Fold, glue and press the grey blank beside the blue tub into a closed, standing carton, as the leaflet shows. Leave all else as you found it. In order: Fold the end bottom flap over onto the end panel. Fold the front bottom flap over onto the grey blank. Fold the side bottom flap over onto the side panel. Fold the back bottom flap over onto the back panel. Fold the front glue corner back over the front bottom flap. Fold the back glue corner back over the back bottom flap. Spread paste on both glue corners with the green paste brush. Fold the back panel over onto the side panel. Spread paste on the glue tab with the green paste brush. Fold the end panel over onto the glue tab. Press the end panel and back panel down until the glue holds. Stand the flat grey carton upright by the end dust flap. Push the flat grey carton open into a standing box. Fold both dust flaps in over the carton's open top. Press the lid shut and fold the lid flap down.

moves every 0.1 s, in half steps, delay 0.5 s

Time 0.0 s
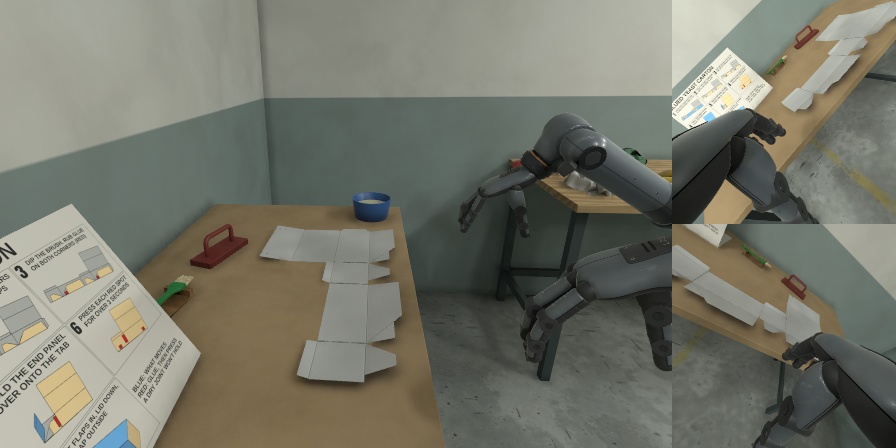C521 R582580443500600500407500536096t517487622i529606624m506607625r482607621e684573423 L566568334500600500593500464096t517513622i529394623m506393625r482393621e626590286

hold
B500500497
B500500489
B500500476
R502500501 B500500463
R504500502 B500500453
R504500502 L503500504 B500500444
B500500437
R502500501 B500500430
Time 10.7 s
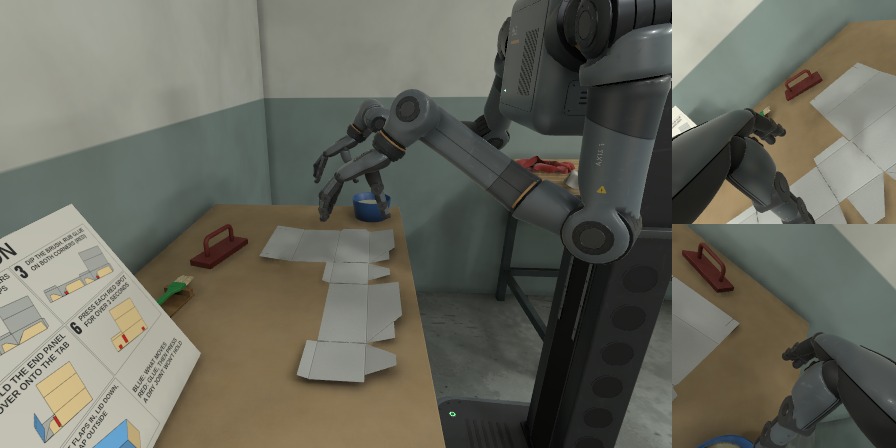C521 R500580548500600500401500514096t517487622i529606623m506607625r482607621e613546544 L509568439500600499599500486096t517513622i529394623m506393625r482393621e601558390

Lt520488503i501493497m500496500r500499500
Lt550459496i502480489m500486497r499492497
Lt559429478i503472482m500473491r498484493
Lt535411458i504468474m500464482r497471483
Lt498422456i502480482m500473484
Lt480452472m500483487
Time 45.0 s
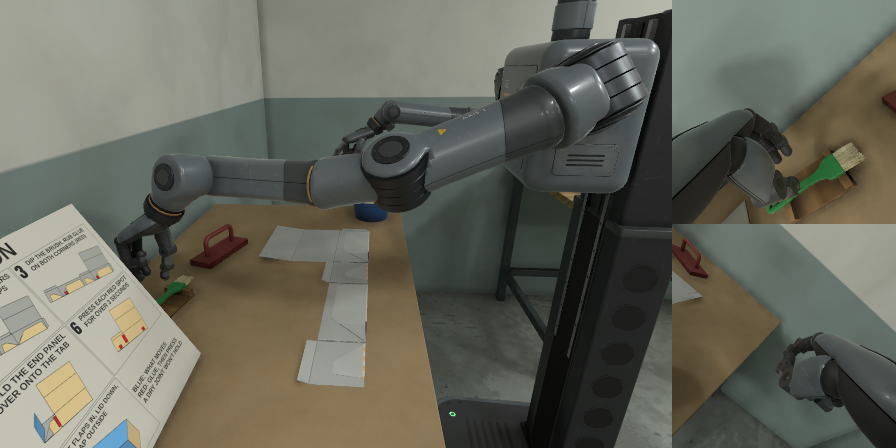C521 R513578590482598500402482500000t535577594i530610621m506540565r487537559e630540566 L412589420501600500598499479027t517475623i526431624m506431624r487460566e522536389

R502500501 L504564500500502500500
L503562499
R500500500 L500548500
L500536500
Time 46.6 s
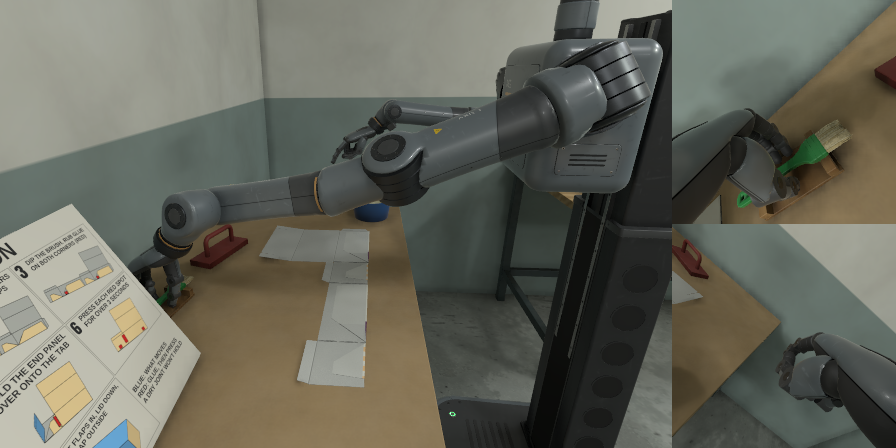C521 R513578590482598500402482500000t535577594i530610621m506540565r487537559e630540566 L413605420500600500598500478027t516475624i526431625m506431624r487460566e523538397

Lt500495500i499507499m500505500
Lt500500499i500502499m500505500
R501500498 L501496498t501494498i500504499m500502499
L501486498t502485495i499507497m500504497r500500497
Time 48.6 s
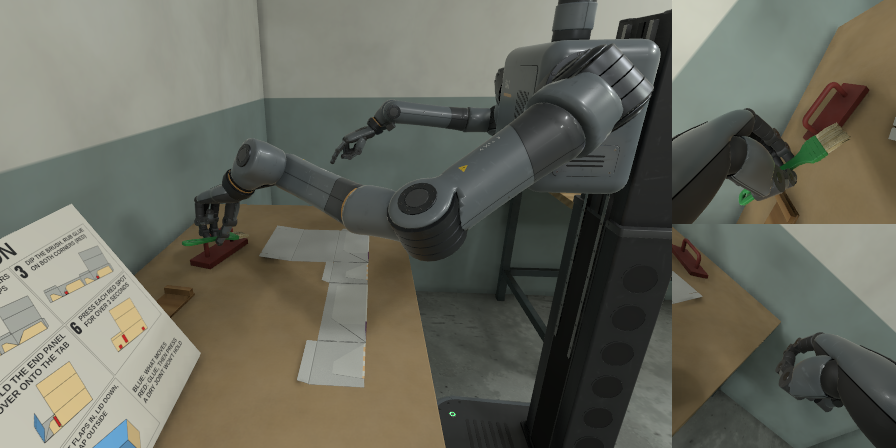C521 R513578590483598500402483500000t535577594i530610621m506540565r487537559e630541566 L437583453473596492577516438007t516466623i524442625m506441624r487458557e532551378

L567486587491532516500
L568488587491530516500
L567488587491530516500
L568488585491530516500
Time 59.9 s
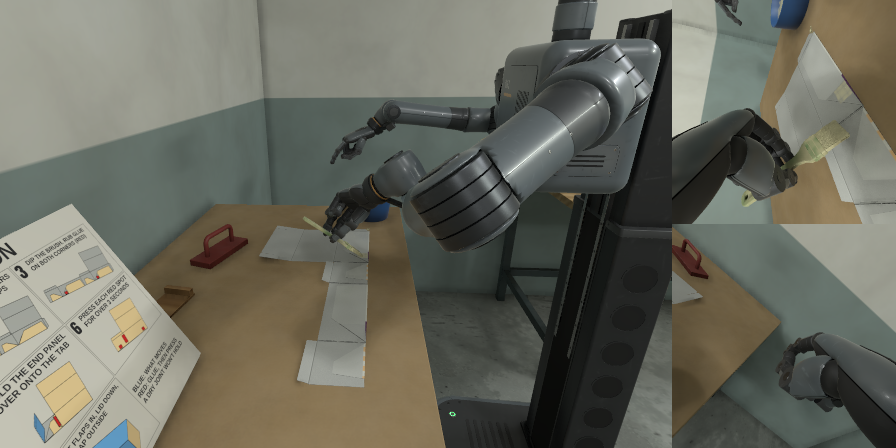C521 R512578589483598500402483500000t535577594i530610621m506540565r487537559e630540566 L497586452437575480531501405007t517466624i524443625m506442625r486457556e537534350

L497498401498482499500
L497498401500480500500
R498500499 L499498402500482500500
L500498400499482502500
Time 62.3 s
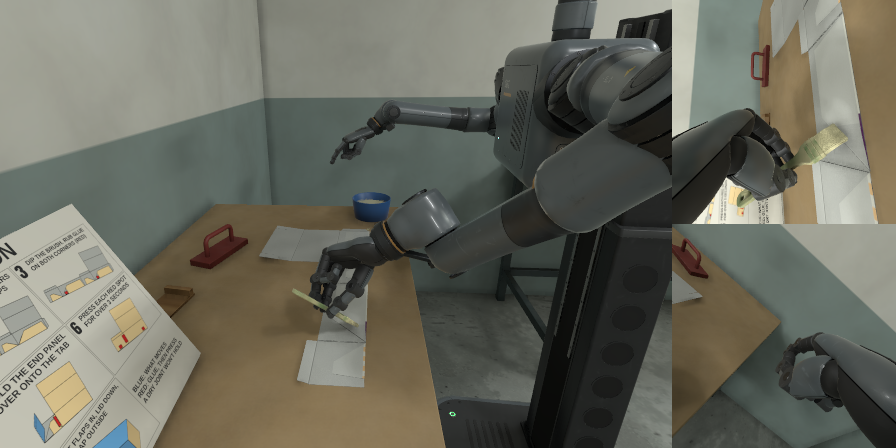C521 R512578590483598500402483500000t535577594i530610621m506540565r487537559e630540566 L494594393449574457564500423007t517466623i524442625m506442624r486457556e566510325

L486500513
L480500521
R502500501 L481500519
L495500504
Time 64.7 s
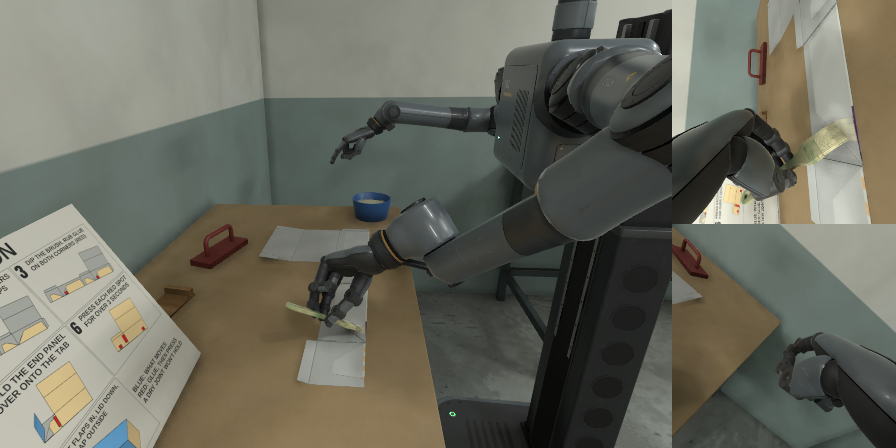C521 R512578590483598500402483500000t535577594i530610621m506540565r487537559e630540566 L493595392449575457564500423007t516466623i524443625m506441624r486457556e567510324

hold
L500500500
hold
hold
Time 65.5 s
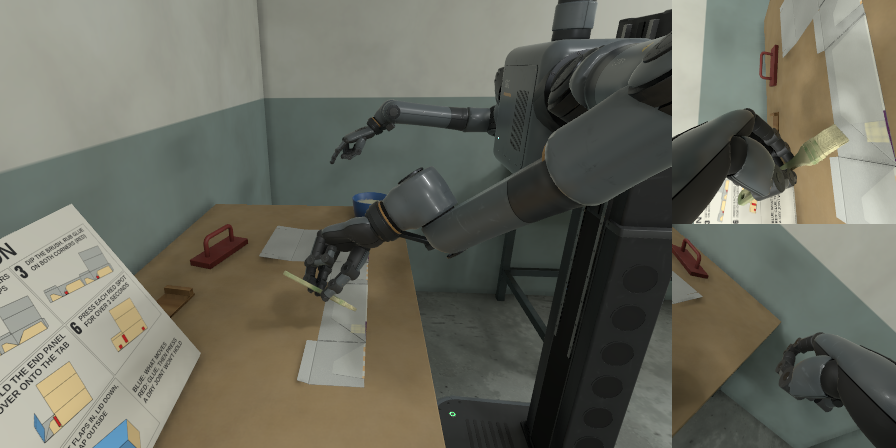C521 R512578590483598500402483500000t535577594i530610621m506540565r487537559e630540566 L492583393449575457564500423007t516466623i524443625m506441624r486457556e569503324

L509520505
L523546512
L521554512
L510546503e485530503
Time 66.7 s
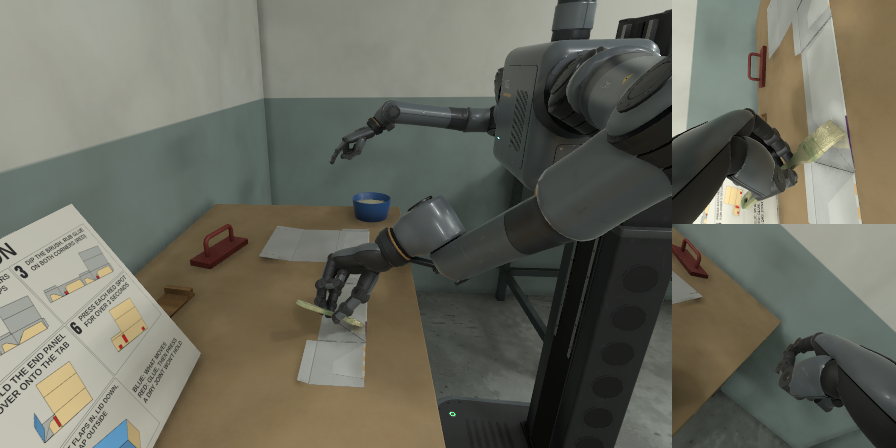C521 R512578590483598500402483500000t535577594i530610621m506540565r487537559e630540566 L497595393449574457564500423007t517466623i524442625m506442624r486457556e567510325

L494500506
L506500494
L512500486
L513500484
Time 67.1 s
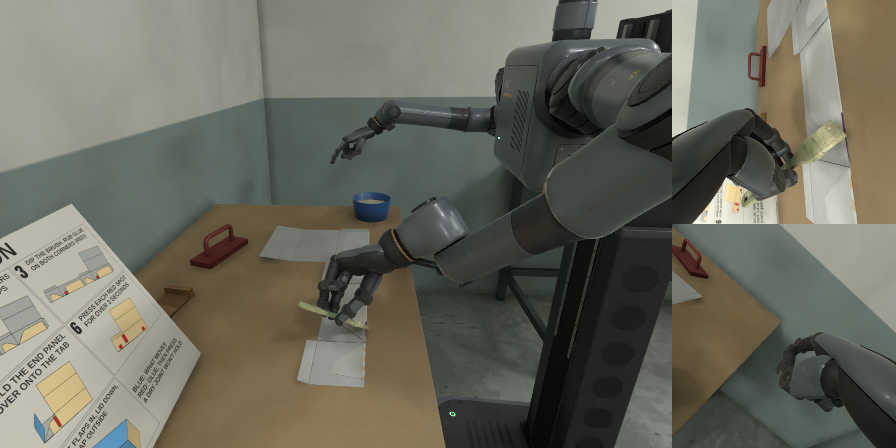C521 R512578590482598500402482500000t535577594i530610621m506540565r487537559e630540566 L496595393449574457564500423007t517466623i524442625m506442624r486457556e567510324

L507500492
L493500505
L486500513
L485500515
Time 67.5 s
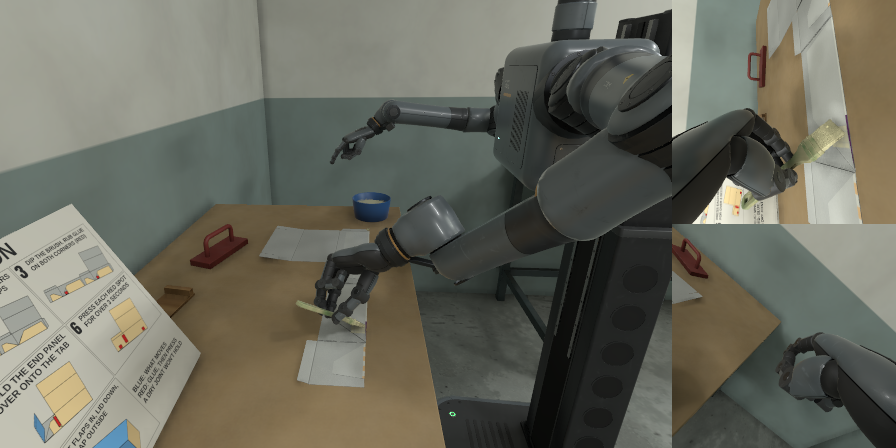C521 R512578590483598500402483500000t535577594i530610621m506540565r487537559e630540566 L497595392449574457564500423007t517466623i524442625m506442624r486457556e568510324

L489478512
L496448507
L501450532500504500500
L503476574500508500500
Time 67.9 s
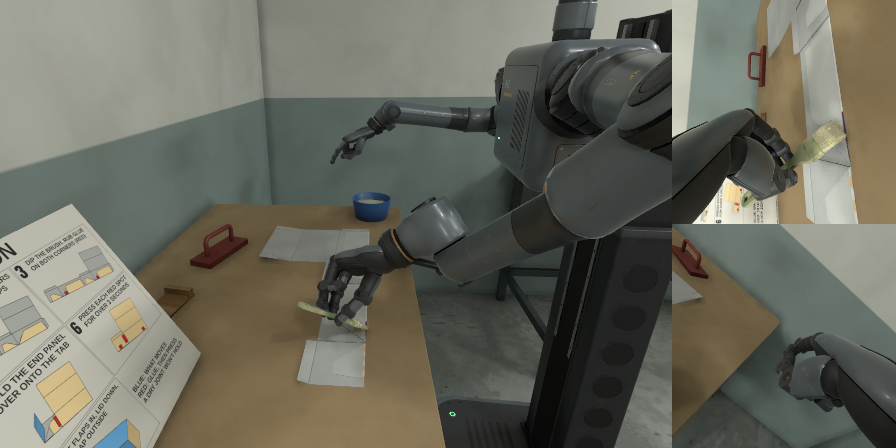C521 R513578590482598500402482500000t535577594i530610621m506540565r487537559e630540566 L497595392449575457564500423007t517466623i524442625m506442624r486457556e568509324

R502500501 L503494604500510500500t502481493m500507498
R499502502 L501498610500510500500e430574537
L502498608499512502500e428568549
R498500499 L504496605499512502500
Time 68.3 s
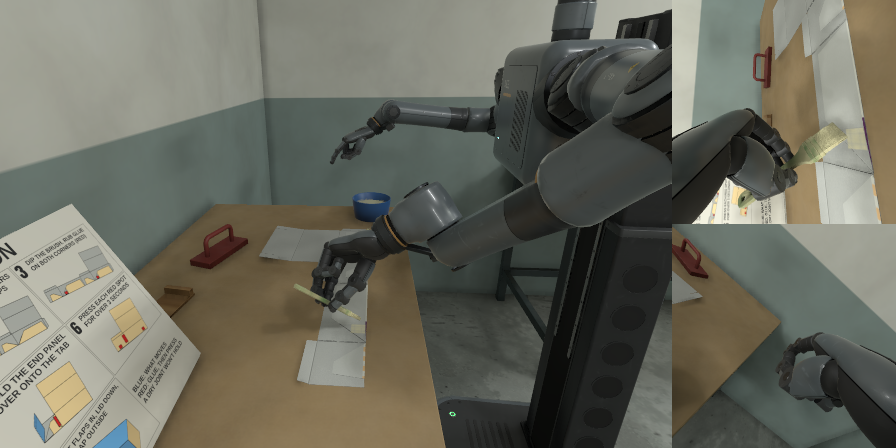C521 R513578589482598500402482500000t535577594i530610621m506540565r487537559e630540566 L495587396449575458563500423007t517466623i524442625m506442624r486457556e567508325

L505498574
L502498530
hold
hold
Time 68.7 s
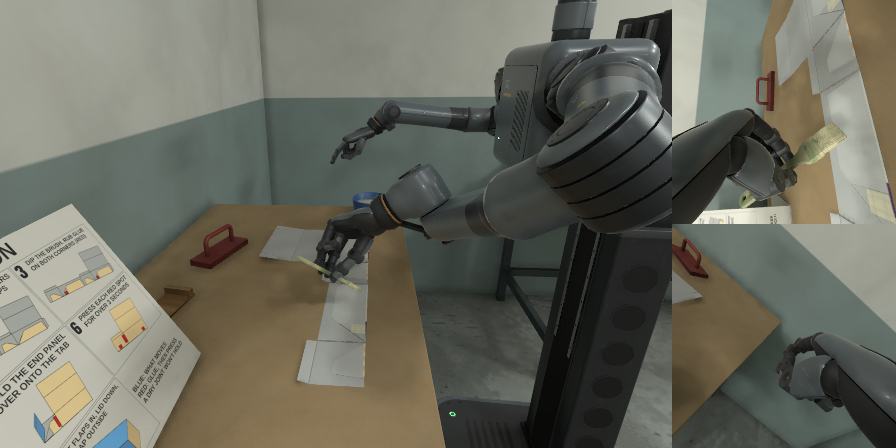C521 R513578590483598500402483500000t535577594i530610621m506540565r487537559e630540566 L496586419445574462557500418007t517466623i524442625m506441625r486457556e553523333

hold
L502500501
L501500514500502500500
L501500553500506500500
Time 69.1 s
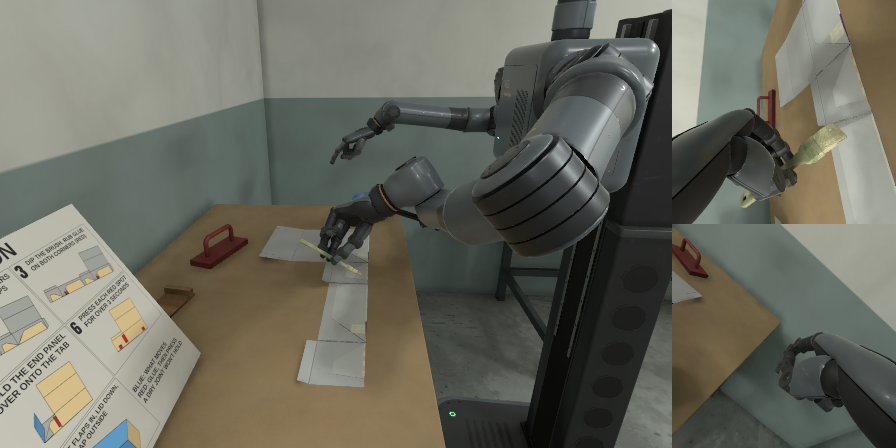C521 R512578590483598500402483500000t535577594i530610621m506540565r487537559e630540566 L496586429444574463555500417007t517466623i524442625m506441625r486457556e547529338

L501498590500510500500e448540565
R502500501 L504496609500512500500e442542582
R501502503 L504498609500512500500e446536587
L505498608500510500500e454532589
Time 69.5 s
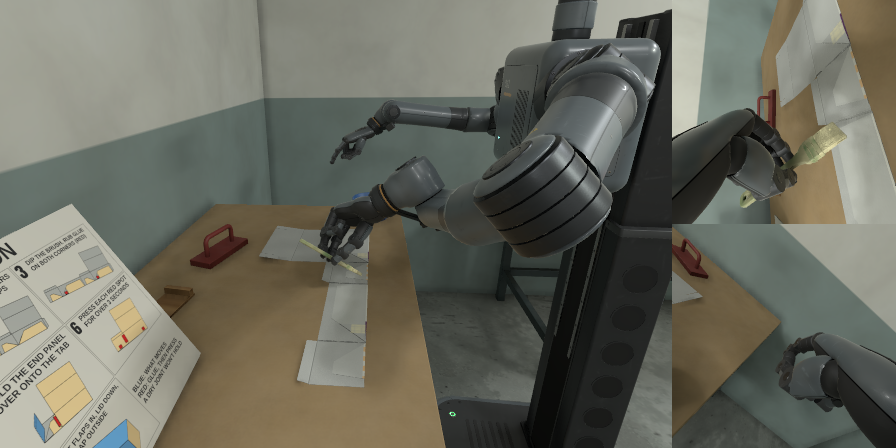C521 R512578590482598500402482500000t535577594i530610621m506540565r487537559e630540566 L496586430444574463555500416007t517466623i524442625m506441625r486457556e546530339

L504502600502510501500e464528587
L504522584502510501500e478526574
L503540561500508500500
L501542532
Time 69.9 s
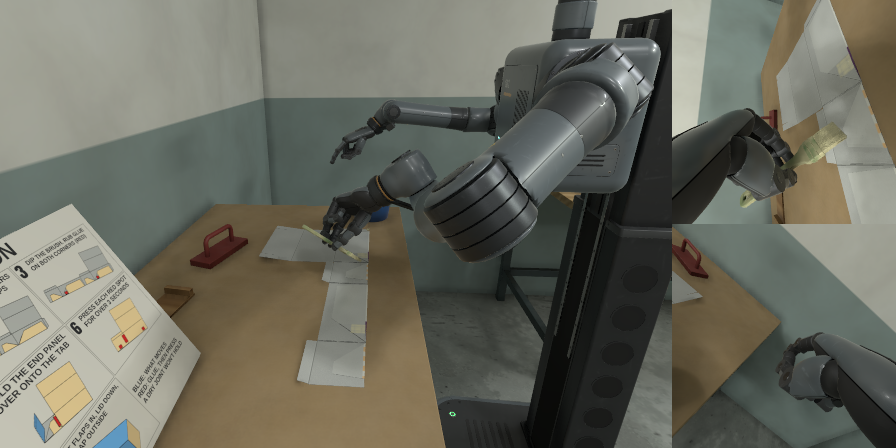C521 R513578590483598500402483500000t535577594i530610621m506540565r487537559e630540566 L497585451441574467548499412007t517466623i524442625m506441625r486457556e535538355

L500534504
L505520487
L508506481
L509500480m500508496
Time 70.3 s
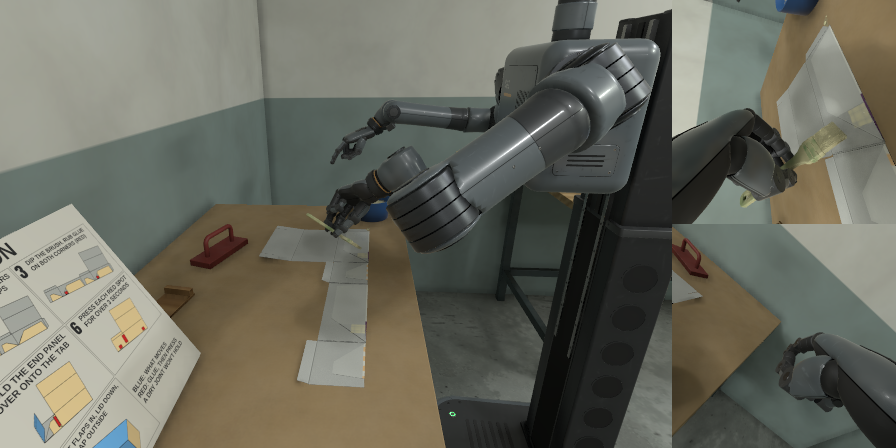C521 R513578590483598500402483500000t535577594i530610621m506540565r487537559e630540566 L498589470439574471543499410007t517466623i524442625m506441625r486457556e530544371

L506500485
L498500499
L493500512
L491500520
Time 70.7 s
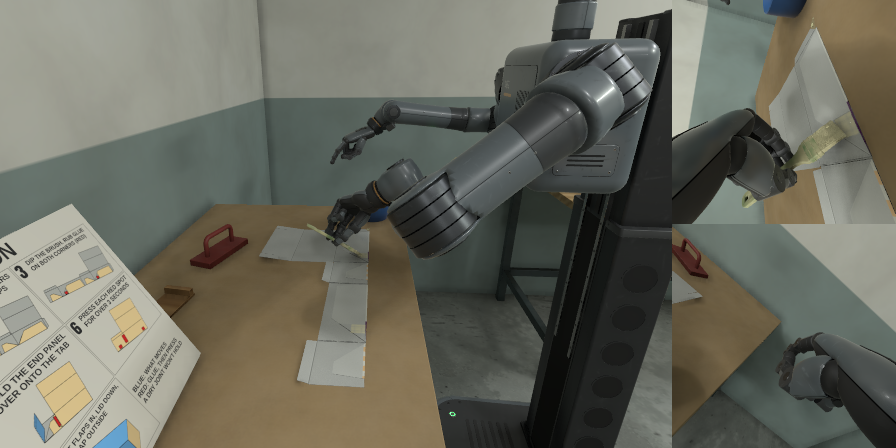C521 R513578590483598500402483500000t535577594i530610621m506540565r487537559e630540566 L499594469439574472542500409007t517466623i524442625m506441625r486457556e531546371

L491500516
L499500502
L506500485
L510500478
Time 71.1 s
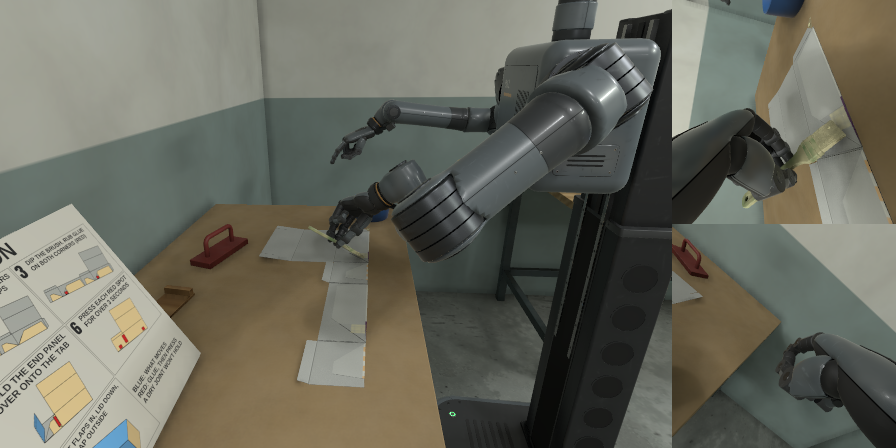C521 R513578590482598500402482500000t535577594i530610621m506540565r487537559e630540566 L499594468439574472542500409007t517466623i524442625m506441625r486457556e531546370

L507500483
L499500497
L493500512e492496511
L489500519e489496519
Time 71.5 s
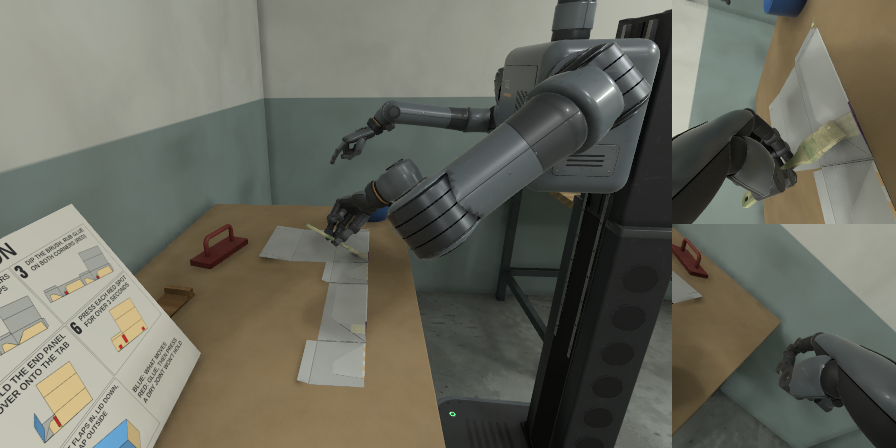C521 R513578590483598500402483500000t535577594i530610621m506540565r487537559e630540566 L498594470439574472542500409007t517466623i524442625m506442625r486457556e531547372

L490490518
L494462511
L498442504
L500446500
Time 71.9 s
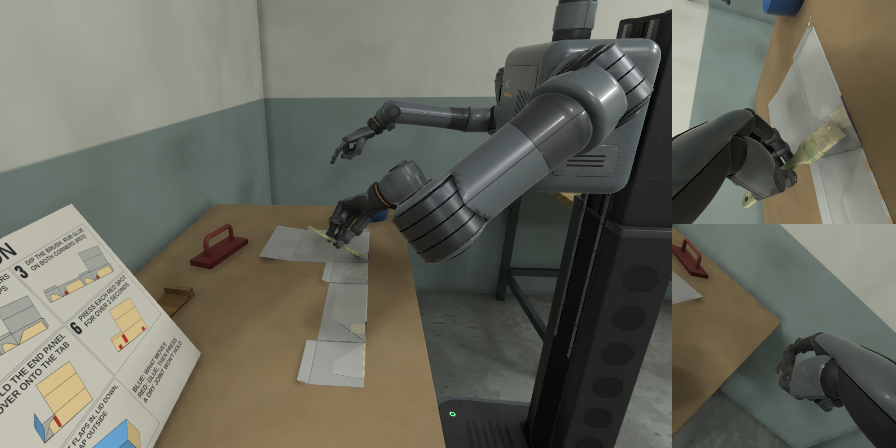C521 R513578590482598500402482500000t535577594i530610621m506540565r487537559e630540566 L499594468439574472542500409007t517466623i524442625m506441625r486457556e532546369

L500464500
L500480500
hold
hold
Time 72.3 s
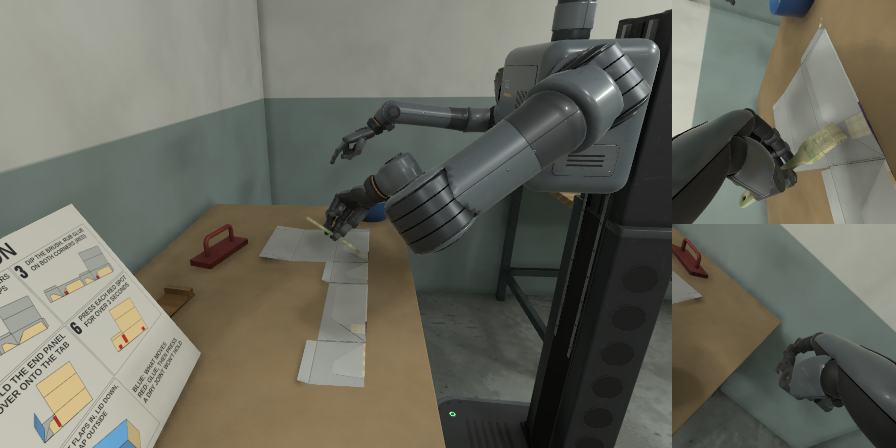C521 R513578590483598500402483500000t535577594i530610621m506540565r487537559e630540566 L497587471439574472542500409007t517466623i524442625m506442624r486457556e529544372

L459502475508488493500e504490477
L419502451517476486500e509484459
L401502439519470485500e512486457
L403504440519470485500e513490464
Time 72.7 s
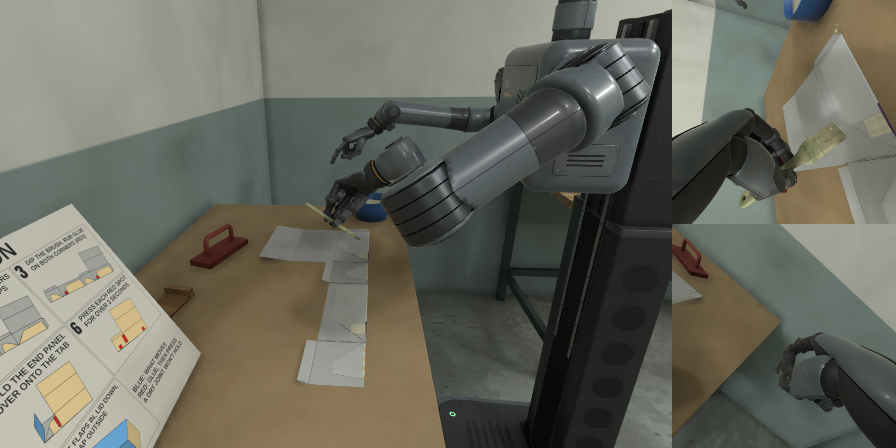C521 R513578590483598500402483500000t535577594i530610621m506540565r487537559e630540566 L498582471439574472542500409007t517466623i524442625m506442624r486457556e528542372

L403504440519470485500e510488469
R500500500 L403502440519472485500
L403502440519472485500
L405502441519470485500
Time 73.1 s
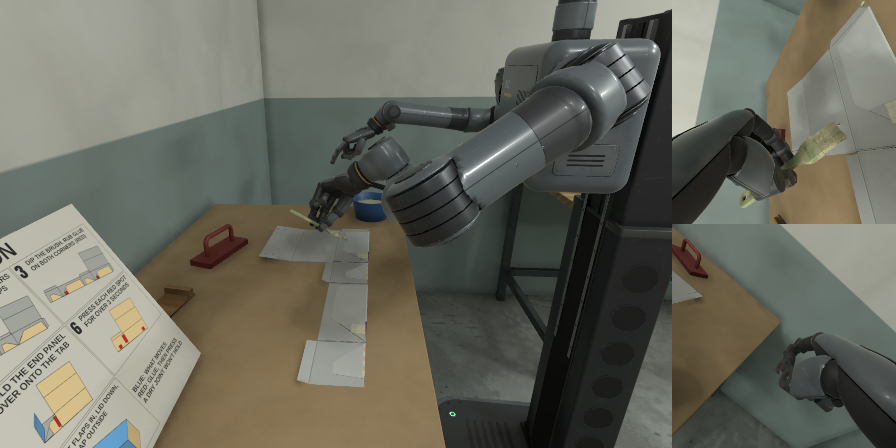C521 R513578590482598500402482500000t535577594i530610621m506540565r487537559e630541566 L484583462450581471555504416007t517466623i524442625m506442624r486457556e530540365

L403502440519470485500
L403502440520472488500
L403502440520472488500e487488511
L404502438518470487500
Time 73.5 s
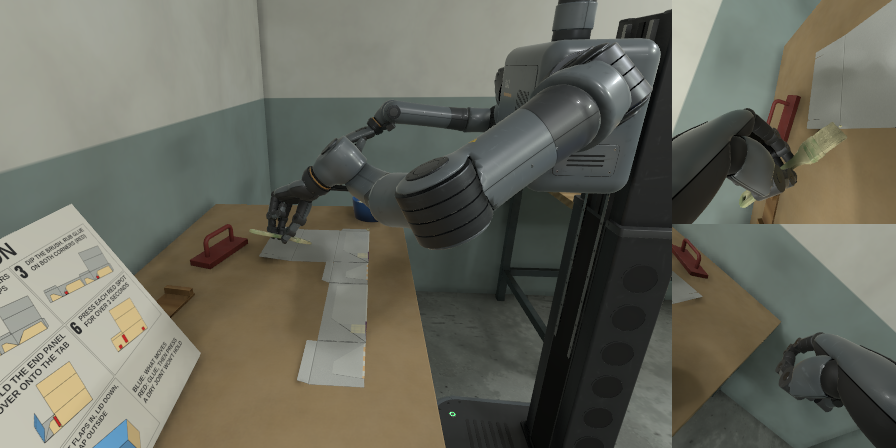C521 R512578590482598500402482500000t535577594i530610621m506540565r487537559e630540566 L464584450466590474572507431007t517466623i524442625m506442624r486457556e531538360

R502500501 L403502440518470487500
L403504440519472485500
L403508440518474487500
R498500499 L409518441515476490500
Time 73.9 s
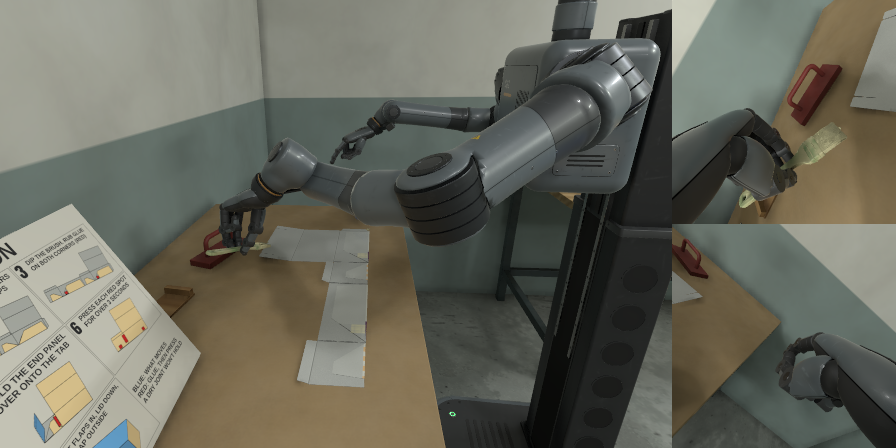C521 R512578590482598500402482500000t535577594i530610621m506540565r487537559e630540566 L446585439480596481584508447007t517466623i524442625m506442624r486457556e531537361

L438550459511482492500
L471578482506488497500
L491570495
L498544499
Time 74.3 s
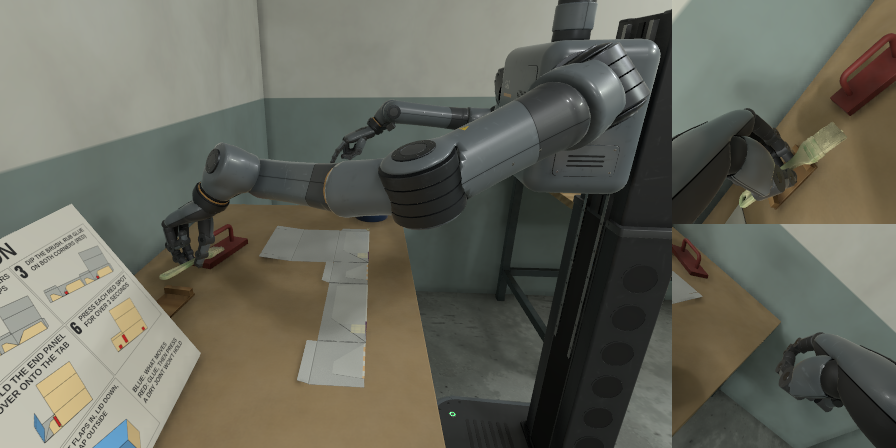C521 R513578590482598500402482500000t535577594i530610621m506540565r487537559e630541566 L425586426494600493594503467007t517466623i524442625m506442624r486457556e526534367

L500518500
hold
L502502501
L502502501500500500500
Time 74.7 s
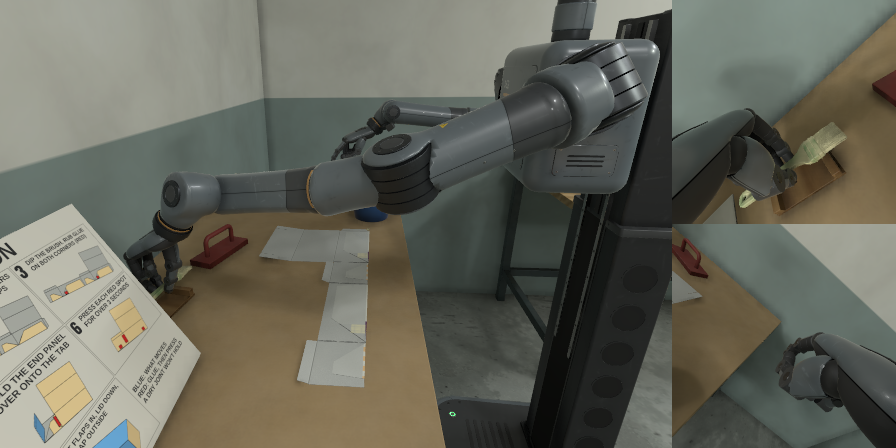C521 R512578590483598500402483500000t535577594i530610621m506540565r487537559e630541566 L415598420501600501598499478007t517466623i524442625m506442624r486457556e522535382

hold
hold
Lt501491497i500506498m500504498
Lt500501500i500501500m500501500
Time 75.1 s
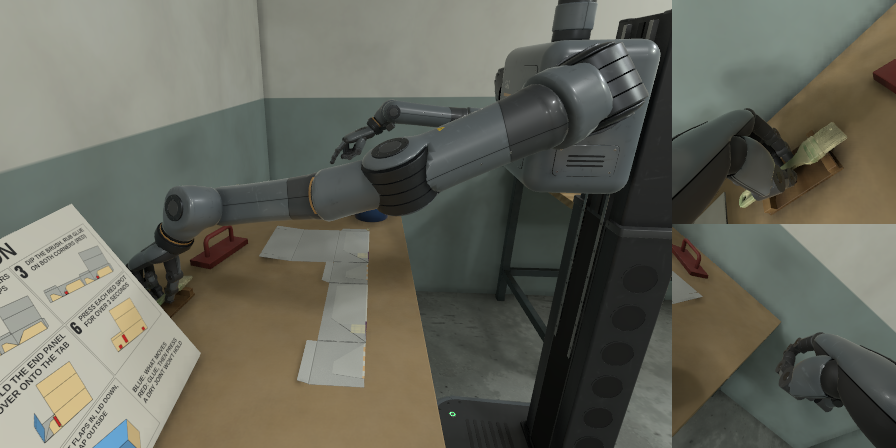C521 R512578590483598500402483500000t535577594i530610621m506540565r487537559e630541566 L414602419500600500598500478007t517466623i524442625m506442624r486457556e522536386

Li500499500m500499500
Lt500501500i500498500m500498500
Lt500501500i500497500m500497500
Lt500502500i500497500m500497500
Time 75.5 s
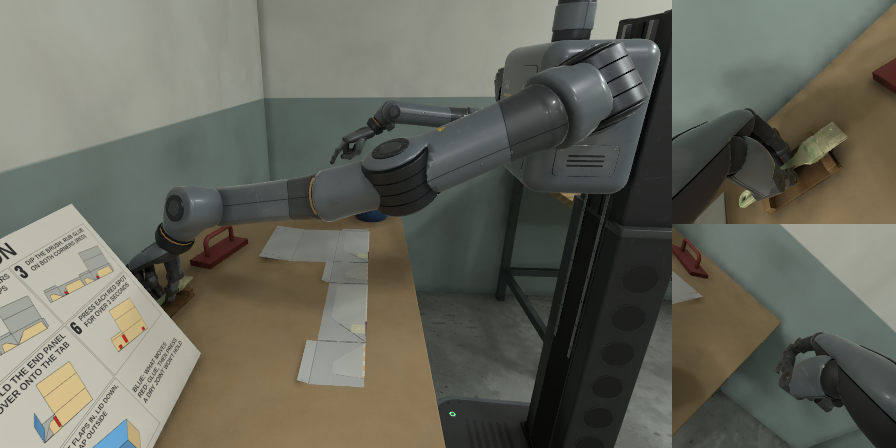C521 R512578590482598500402482500000t535577594i530610621m506540565r487537559e630541566 L414602419500600500598500478008t517466623i524442625m506442624r486457556e522537386

Lt500508500i501491500m500492500r500502504
L500498500t500506500r500503506
Lm500494500r500502507
Lr500501506
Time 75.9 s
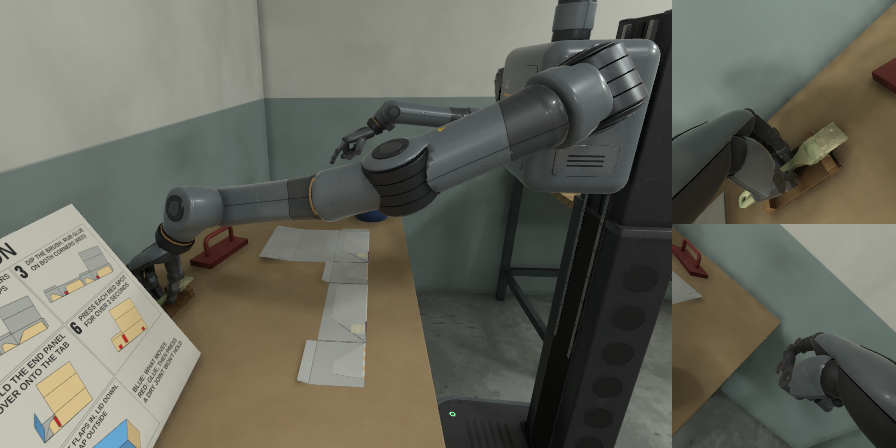C521 R512578590483598500402483500000t535577594i530610621m506540565r487537559e630541566 L414602419500600500598500478012t516469624i525440625m506440624r486457556e522537386

Lr500500504
hold
L500492500r500500501
L500480500r500500501
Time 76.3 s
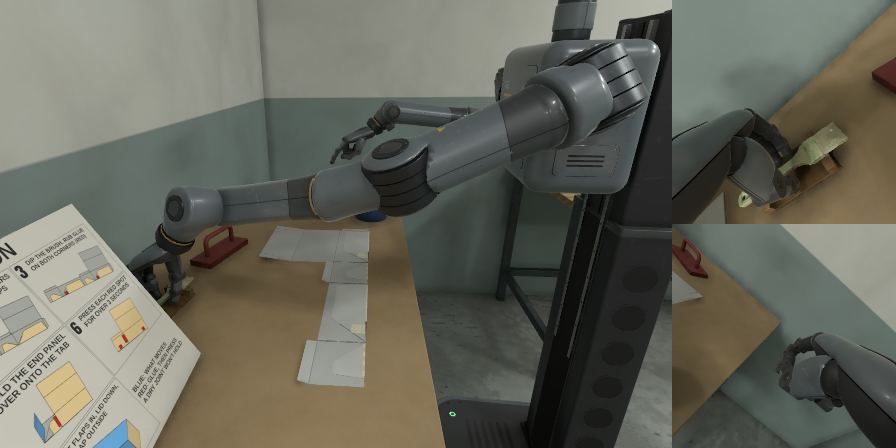C521 R512578590483598500402483500000t535577594i530610621m506540565r487537559e630541566 L414602420500600500598500478026t516475624i525432625m506432624r487460562e522537386

L500456500
L500426500e494470465
L500430500
L501462498
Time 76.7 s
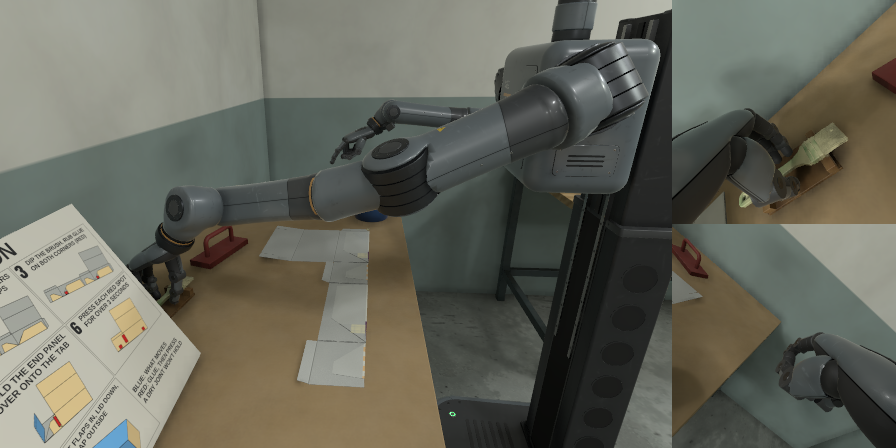C521 R512578590483598500402483500000t535577594i530610621m506540565r487537559e630541566 L414602419500600500598500478027t516475624i525431625m506431624r487460566e522537386

hold
R500500500
hold
hold
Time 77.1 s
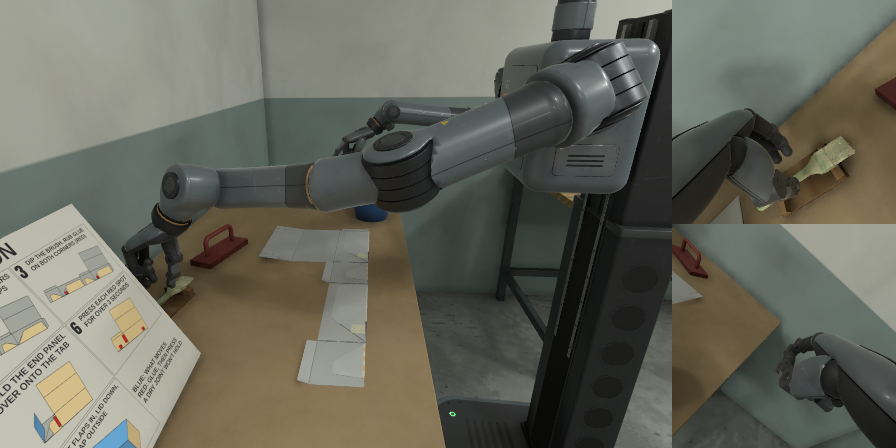C521 R512578590483598500402483500000t535577594i530610621m506540565r487537559e630540566 L414589419500600500598500478028t516475624i525431625m506431624r487460567e522532379

Lt501500500i500499500
Lt515494500i501487501m500495502r500500501
Lt540476492i504462496m500477504r500501516
Lt550456477i506443484m500443496r499474547
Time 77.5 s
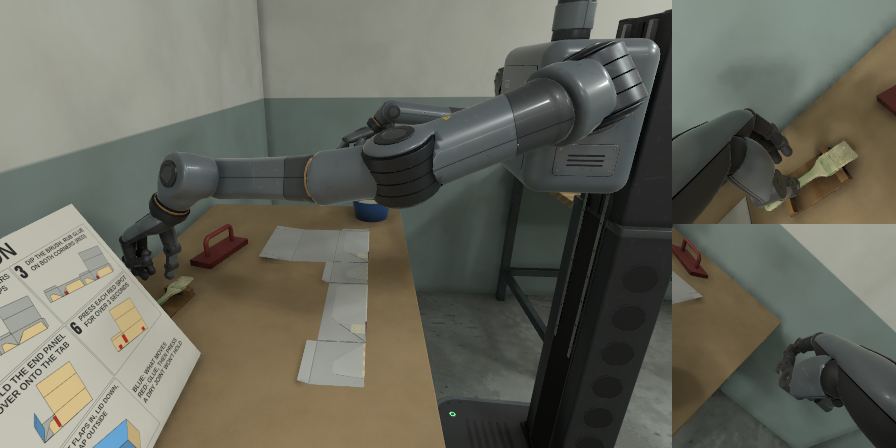C521 R512578590483598500402483500000t535577594i530610621m506540565r487537559e630540566 L414588419500600500598500478028t516475624i525431625m506431624r487460567e522531379

Lt536443462i506446475m500431482r494423546
Lt502442457i504467480m500445476r492403517
Lt489463472m500474483r493425487
Lt486481487i501493493m500490491
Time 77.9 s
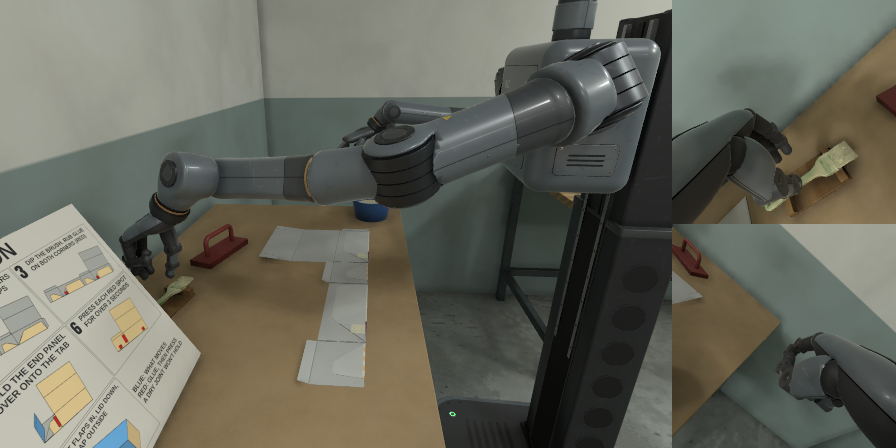C521 R513578590483598500402483500000t535577594i530610621m506540565r487537559e630540566 L414588419500600500598500478032t534469623i527416626m506423627r487461570e522531379

Lt494497500i500500499m500503502r499490492
Lt495507509i499511509m500548520r502518512
Lt490515515i498519515m500596502r507574513
Lt482520516i498521516m500598457r509600476
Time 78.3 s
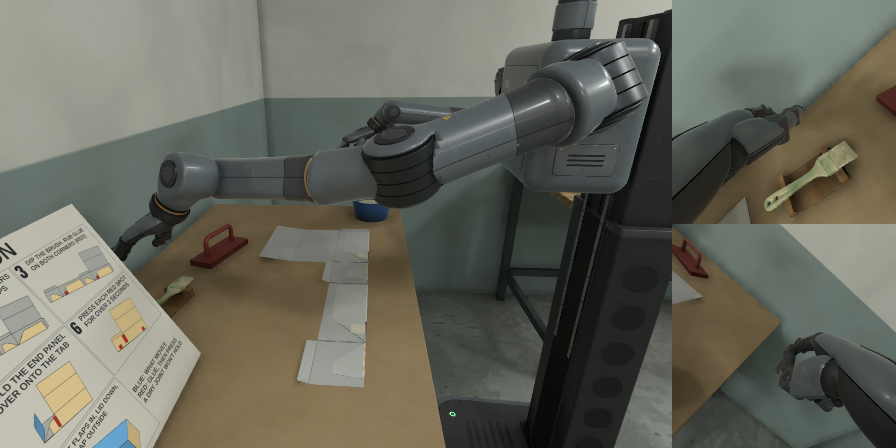C521 R513578590483598500402483500000t535577594i530610621m506540565r487537559e630540566 L414588419500600500598500478032t569408581i533364603m506355609r481378615e522531379

Lt480517511m500558442r506575442
Lt486507502m500516458
Lt494505503i499508503m500501486
Lt498503502m500500495
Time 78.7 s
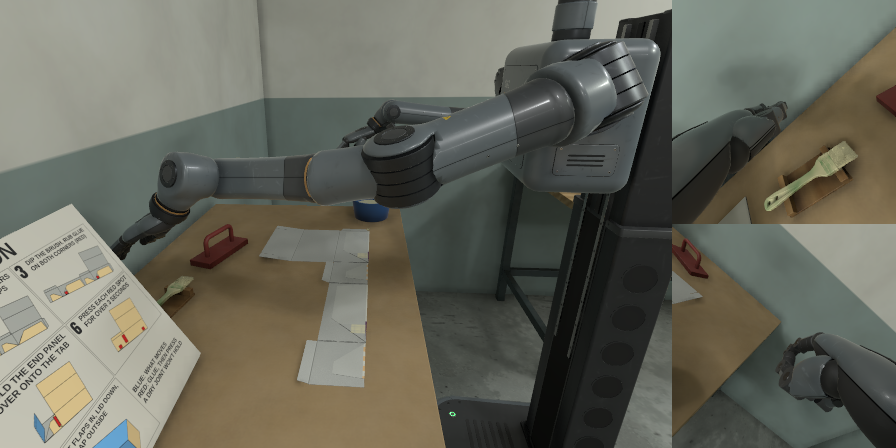C521 R513578590483598500402483500000t535577594i530610621m506540565r487537559e630540566 L414588419500600500598500478002t556405584i532371609m506401625r481387618e522531379

R496502495500498500500 L506500501500502500500t499503502r500500498
R476512473500488504500 L539506508502512501500t499502501
R457524449499476506500 L575512513504522502500t499500499
R447528435498470508500 L593514514505526503500
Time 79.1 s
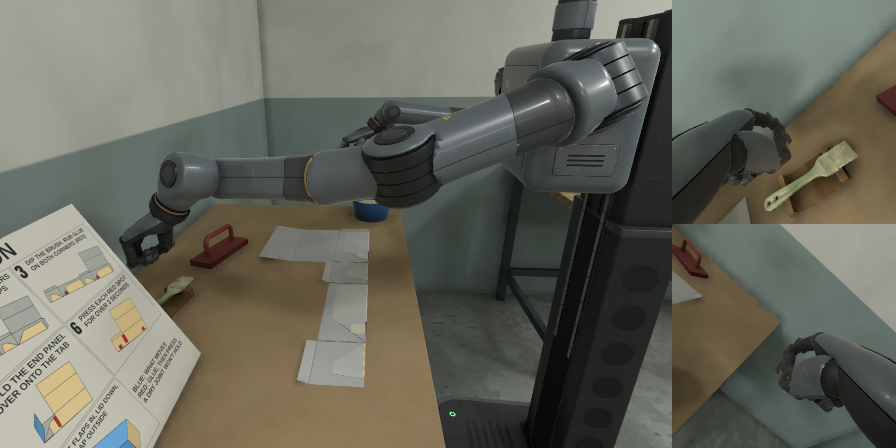C521 R513578590483598500402483500000t535577594i530610621m506540565r487537559e630540566 L414588419500600500598500478000t537420593i530386619m506460567r487463561e522531379

R443528433495470509500 L593512514505528503500
R442530434495470509500 L592514516505528503500e546506429
R441530436497470510500 L591514520505528503500e543502437
R443530437497472510500 L590514522505528503500e540502447
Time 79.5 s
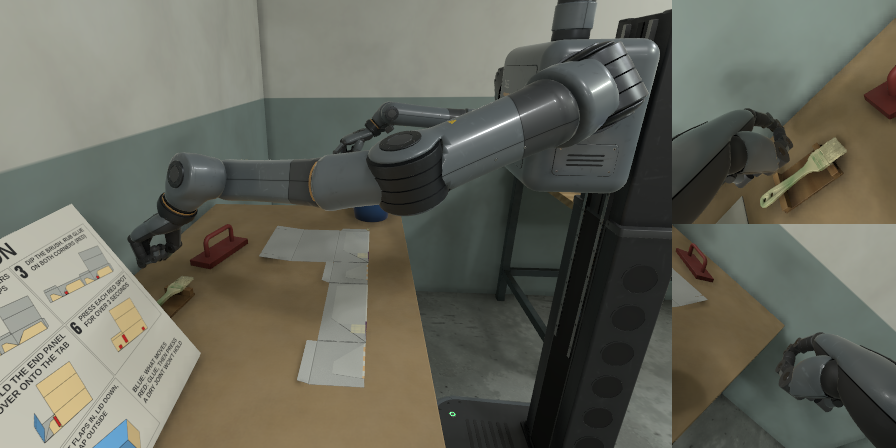C521 R508581584480598498402480491000t535577594i530610621m506540565r487537559e627542567 L422589421499600501596501470000t536423595i530390620m506459565r487463559e525534369

R441530436496472507500 L590514519505528503500e539502453
R439528432496470507500 L590514519505528503500e539498458
R437528431495470509500 L588514518505528503500
R435530431497470510500 L588512518505528503500
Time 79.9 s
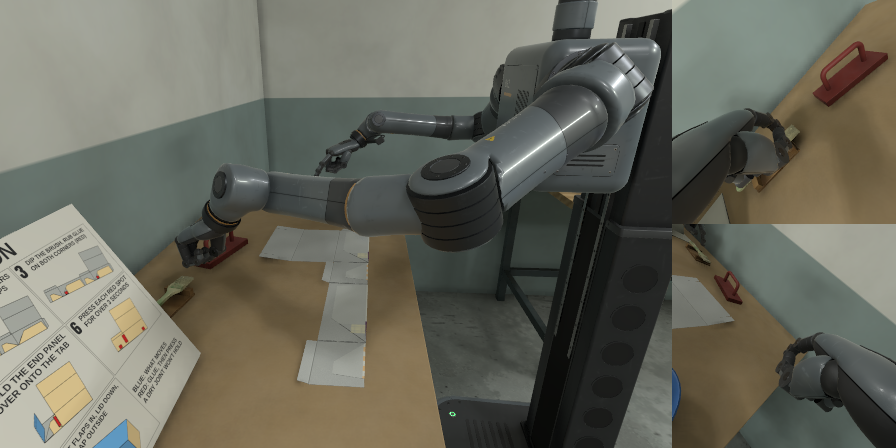C521 R495587570476596490408474470000t535577594i530610621m506540565r487537559e615547566 L441592424495600504587506452000t535422594i530390620m506459565r487463559e535536353

R437530431497470510500 L585512519505526503500
R442536432496474507500 L586512522505526503500
R448546440497478505500 L584514521505528503500
R466568461499484506500 L586512522505528503500
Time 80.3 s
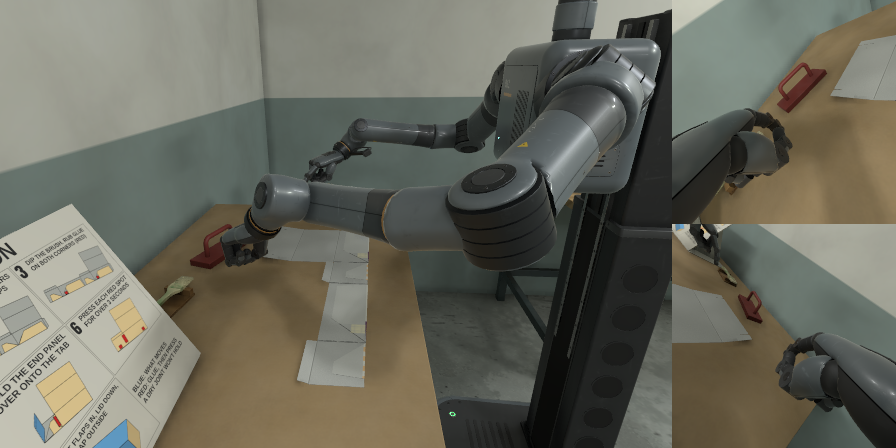C521 R481594555473595482419468452000t535577594i530610621m506540565r487537559e600553562 L460594428493599509576511435000t535422594i530390620m506459565r487463559e544536344

R485582482500492504500 L583512523504526502500
R497570496 L584512525504528502500
R500540500500500500500 L580516525505526503500
R501516503 L560542519504520502500
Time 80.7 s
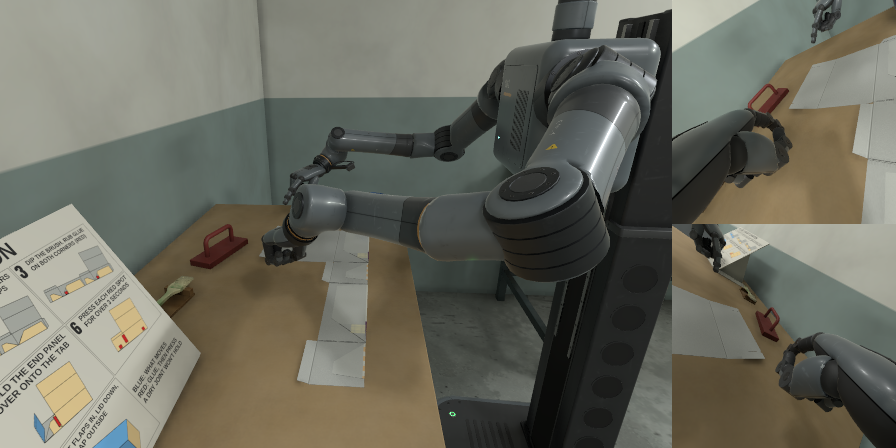C521 R469602541473593474432462437000t535577594i530610621m506540565r487537559e582557554 L478597433491599513561516422000t535422594i530390620m506459565r487463559e551535338

Rt500499501 L537566511504512502500
R498508499i500499500 L516564504502506501500
Rt500498502 L504544500
Rt500498503i500498500 L500520500
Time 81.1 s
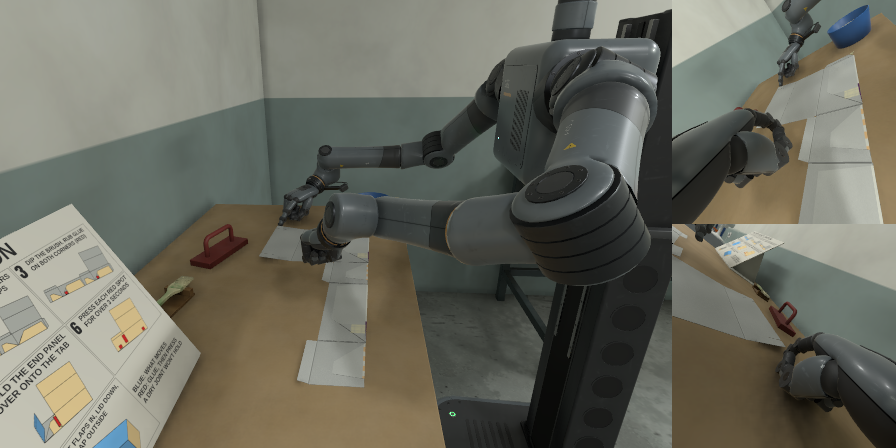C521 R467615538472592472435460435000t535578593i530611621m506540565r487537559e576559548 L496600438492598518544519412000t535422594i530390620m506459565r487463559e556535334

Rt500497503 Li500501501
Ri500498501
R500508500t501497503i500497501 Li500502501
L499510502i500503502
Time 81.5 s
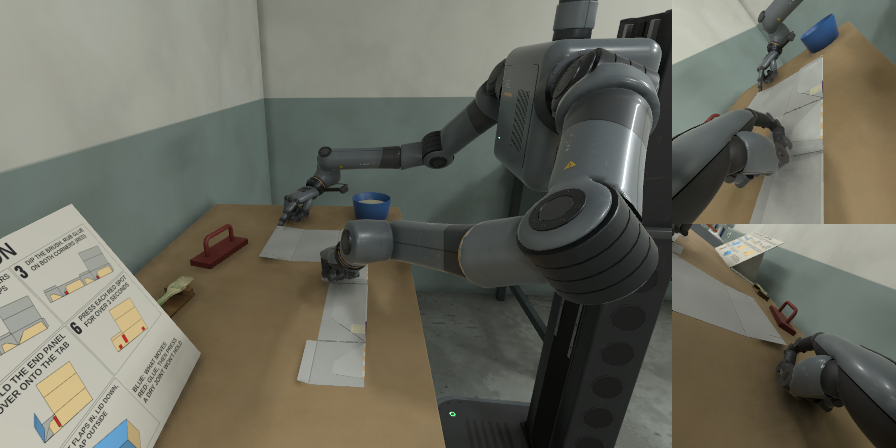C521 R467615538472592472435460435000t535579593i530611620m506540565r487537559e576559547 L501611440491598520538522410000t535422594i530390620m506459565r487463559e558540336

Rt501497503i500498501
Rt500497504i500498501 Li500504502
Li500503501
hold
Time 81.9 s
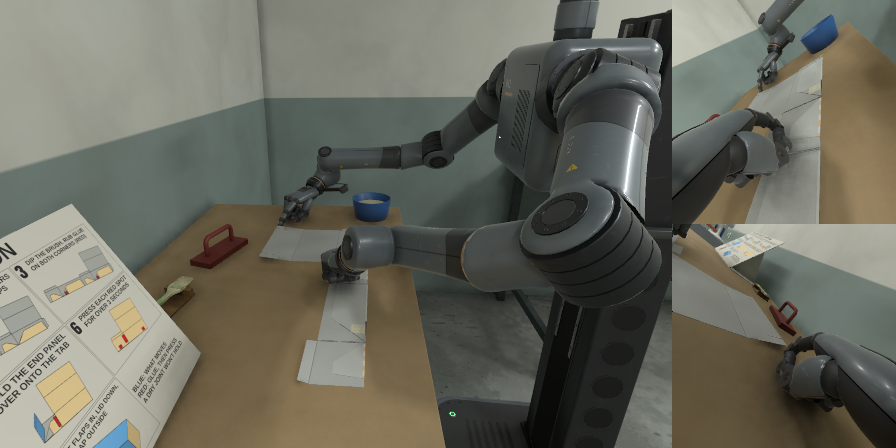C521 R466615538472592472435460435000t535578593i530610620m506540565r487537559e575559547 L501612439491597521538523410000t535422594i530388620m506459565r487463559e558541336

R500502491504500497500 Li500503501
R497492476506500494500 Li500504502
R493484471497496501500i500499501
R495480477486490513500t500500499
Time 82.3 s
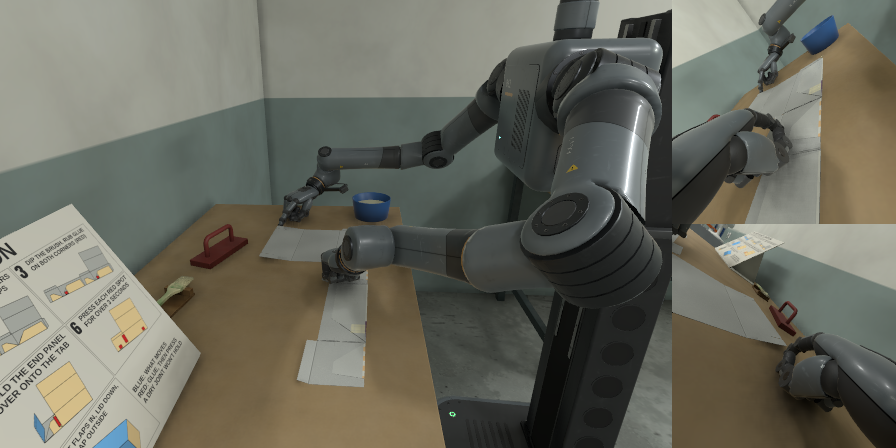C521 R466615538472592472435460435000t535578594i529610621m506540565r487537559e575559547 L501611439491597522538524410000t535422594i530389620m506459565r487463559e558541336

R499478481481484517500t500502498i500502500
R503478481482480515500i500501499 Li500505501
R508476481485478510500i500501499
R511474483489480508500t500501499i500501499
